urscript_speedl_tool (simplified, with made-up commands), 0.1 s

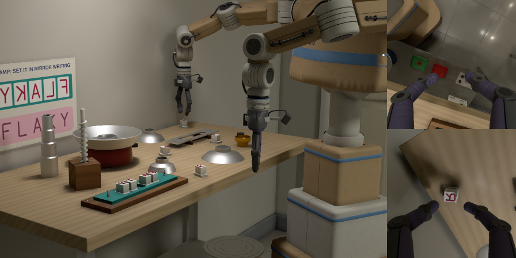R -37 430 2367, 0 100 0, 45 0 -89, 39, tips 0 -28 146, 0 27 147. L 169 413 1500, 0 100 0, -17 0 -99, 41, tips 0 29 146, 0 -28 146. Base. Camera 1280, 0 21 98, 100 -1 0

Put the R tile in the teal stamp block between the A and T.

right: speedl(in_tool([-0.004, 0.000, 0.009, 0.00, 0.00, 0.00]), a=5)
right: rq_move(176)
right: set_thumb([0.000, 0.000, 0.000])
right: set_index([0.000, 0.000, 0.000])
left: speedl(in_tool([0.000, 0.000, 0.000, 0.00, 0.00, 0.00]), a=5)
left: rq_move(172)
left: set_thumb([0.000, 0.000, 0.000])
left: set_index([0.000, 0.000, 0.000])
set_base([0.000, 0.000, 0.00])
